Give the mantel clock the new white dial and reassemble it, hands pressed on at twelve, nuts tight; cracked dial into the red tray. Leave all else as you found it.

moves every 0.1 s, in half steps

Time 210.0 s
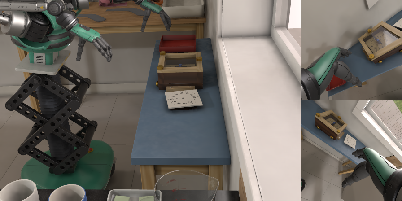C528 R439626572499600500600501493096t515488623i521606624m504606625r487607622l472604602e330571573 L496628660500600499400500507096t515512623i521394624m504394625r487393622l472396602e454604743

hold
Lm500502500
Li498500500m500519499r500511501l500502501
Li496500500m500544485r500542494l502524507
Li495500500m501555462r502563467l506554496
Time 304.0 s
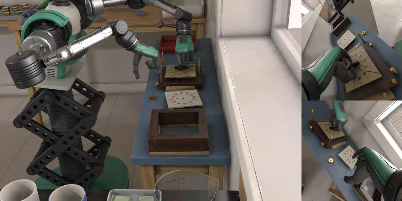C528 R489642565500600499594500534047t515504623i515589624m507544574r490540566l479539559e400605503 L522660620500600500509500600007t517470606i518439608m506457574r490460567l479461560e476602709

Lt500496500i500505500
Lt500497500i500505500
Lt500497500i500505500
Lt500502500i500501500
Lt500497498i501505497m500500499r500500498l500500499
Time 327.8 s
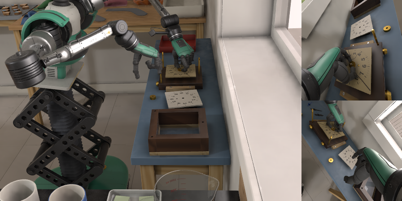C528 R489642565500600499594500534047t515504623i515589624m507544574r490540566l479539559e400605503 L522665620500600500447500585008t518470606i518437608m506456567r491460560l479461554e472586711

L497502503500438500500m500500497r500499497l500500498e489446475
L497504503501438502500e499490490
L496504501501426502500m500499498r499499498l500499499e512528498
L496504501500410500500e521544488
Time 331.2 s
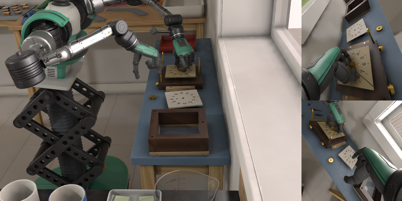C528 R489642565500600499594500534047t515504623i515589624m507544574r490540566l479539559e400605503 L522664620500600499466501594016t517475607i517431607m506456574r490460566l479461560e473599715

L516500507
L526500499
L529500478
L512500474
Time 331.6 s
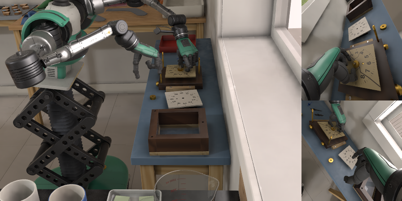C528 R489642565500600499594500534047t515504623i515589624m507544574r490540566l479539559e400605503 L526664619499600499466500594016t517475607i517431607m506456574r490460566l479461559e475601712

L484500493
L465500495
L459500477
L458500481t505499499
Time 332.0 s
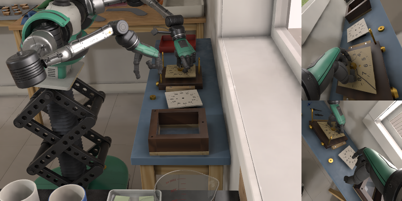C528 R489642565500600499594500535047t515504623i515589624m507544574r490540566l479539559e400605503 L522665618500600499466501594018t514477608i517431607m506456574r490460566l479461560e474600713

L460498523e484484534
L480500548502500499500t502497498
L516502531t500499500
L540504516t499500500
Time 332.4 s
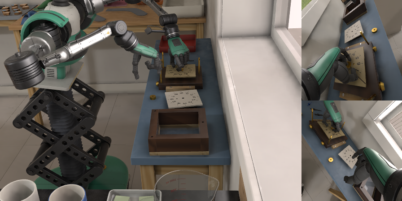C528 R488641564501600499594500534047t515504623i515589624m507544574r490540566l479539559e400605503 L518663621501600499467501594016t518474606i517431607m506456573r490460566l479461560e472598718

L544508531m500501502
L541508521i499503500
L535504473
L516498445e522498445
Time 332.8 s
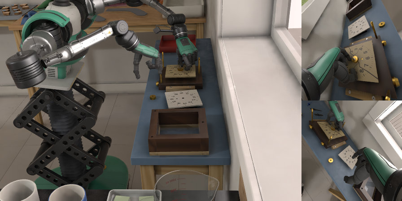C528 R489642565500600499594500534047t515504623i515589624m507544574r490540566l479539559e400605503 L527664622500600499466501594016t517475606i517431608m506457575r490460566l479461560e474601714

L481500469m500499500
L460500484
L461500475
L462500480t503499500
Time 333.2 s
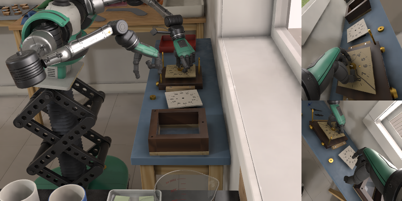C528 R489642565500600499594500535047t515504623i515589624m507544574r490540566l479539559e400605503 L522665618501600499466501594018t515477607i517431608m506456575r490460566l479461560e474599713

L462498524t503497499
L481500552e477494550
L514500532e493500516
L541504518m500501500
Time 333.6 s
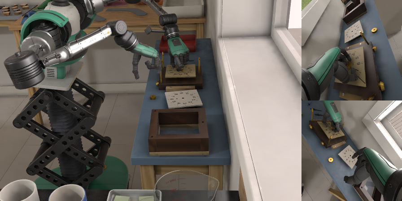C528 R488641564501600499594500534047t515504623i515589624m507544574r490540566l479539559e400604503 L518663622502600499467501594016t518475606i517431608m506456574r490460566l479461560e472598718

L544508528t499500500
L544508521i500503499
L535504473i501505499
L516498445
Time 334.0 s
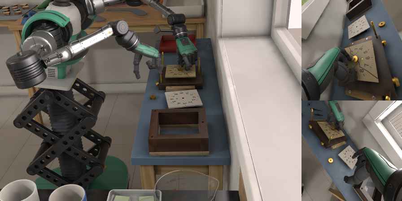C528 R489642565500600499594500534047t515504623i515589624m507544574r490540566l479539559e400605503 L527665623500600499466501594015t517475606i517431608m506456574r490460566l479461560e474601714

L483498467e506488482
L462500485i500499500
L461502475t502500500
L463500481t504498500
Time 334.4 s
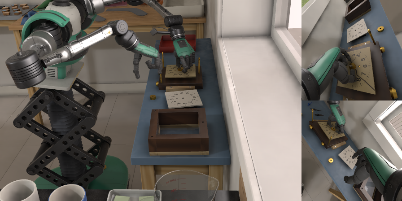C528 R489642565500600499594500535047t515504623i515589624m507544574r490540566l479539559e400605503 L522665618501600500466501594018t514477607i517431608m506456574r490460566l479461560e474599713

L464498525t504497499
L483500551
L514500532t500499499
L540504516t499500500e505508491
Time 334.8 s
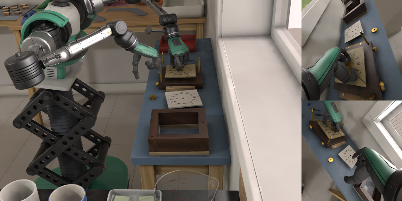C528 R488641564501600499594500534047t515504623i515589624m507544574r490540566l479539559e400605503 L518663622501600499467501594016t518475606i517431608m506456573r490460566l479461560e472598718

L544508528e502508499
L541508521i499503499
L535504473i500505499
L516498445i500503500
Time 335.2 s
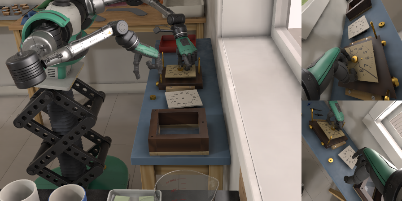C528 R489642565500600499594500534047t515504623i515589624m507544574r490540566l479539559e400605503 L526665623500600499466501594016t517475607i517431607m506457574r490460566l479461560e474600714

L483498467i500501500
L464498485
L461500475e499480496
L462502482t504498499
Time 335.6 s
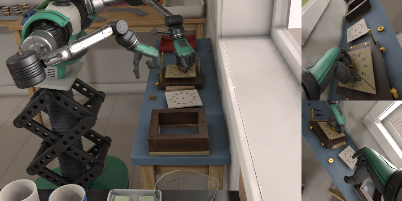C528 R489642565500600499594500535047t515504623i515589624m507544574r490540566l479539559e400605503 L522665618501600500466501594018t515477608i517432607m506457574r490460566l479461560e474599713

L464498525
L483500551
L514500532
L540504516t499500500
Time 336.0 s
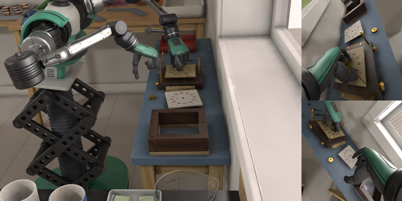C528 R488641564501600499594500534047t515504623i515589624m507544574r490540566l479539559e400605503 L518663622501600499467501594015t518475606i517431608m506456573r490460566l479461560e472598718

L544508528
L544508521
L538504474e518504456
L516498445
